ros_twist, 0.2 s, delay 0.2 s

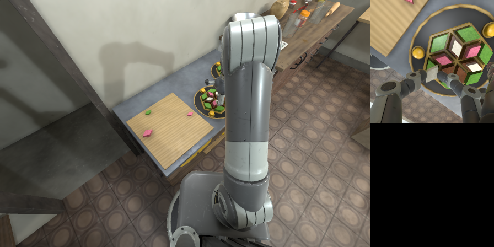R 622 -3 102, 1 0 -100, 100 -7 1, 20, tips 0 -23 176, 30 113 166, 0 20 179, -30 113 166. Camera 10 161 783, 53 4 -84, 7 -100 0

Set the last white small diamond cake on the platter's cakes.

twist: {linear: {x: 0.056, y: -0.039, z: -0.061}, angular: {x: 0.00, y: 0.01, z: -0.17}}
gripper: {position: 0.005}
thumb: {thumb_x: 0.000, thumb_y: 0.000, thumb_z: 0.000}
index: {index_x: 0.000, index_y: 0.000, index_z: 0.000}
middle: {middle_x: 0.000, middle_y: 0.000, middle_z: 0.000}
ring: {ring_x: 0.000, ring_y: 0.000, ring_z: 0.000}
